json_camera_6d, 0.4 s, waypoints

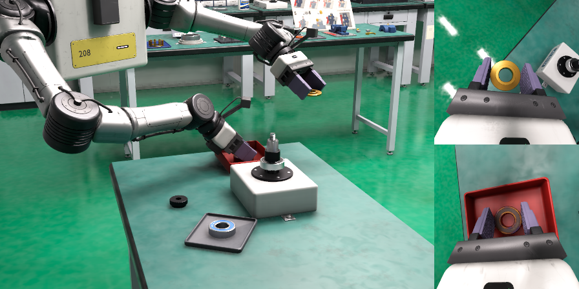R 71 19 1453, 73 56 39, 25 31 -92, 51. L 232 -137 1409, 60 74 -31, -67 25 -70, 55. Base. Camera 521, -2 -95 -33
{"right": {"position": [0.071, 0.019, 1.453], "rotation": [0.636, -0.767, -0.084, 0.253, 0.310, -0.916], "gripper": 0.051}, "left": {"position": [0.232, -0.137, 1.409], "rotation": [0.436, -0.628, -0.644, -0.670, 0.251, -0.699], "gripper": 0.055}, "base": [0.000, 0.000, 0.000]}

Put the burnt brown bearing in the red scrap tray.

{"right": {"position": [0.070, 0.016, 1.452], "rotation": [0.636, -0.768, -0.078, 0.261, 0.308, -0.915], "gripper": 0.041}, "left": {"position": [0.233, -0.138, 1.408], "rotation": [0.436, -0.629, -0.644, -0.670, 0.252, -0.699], "gripper": 0.045}, "base": [0.000, 0.000, 0.000]}
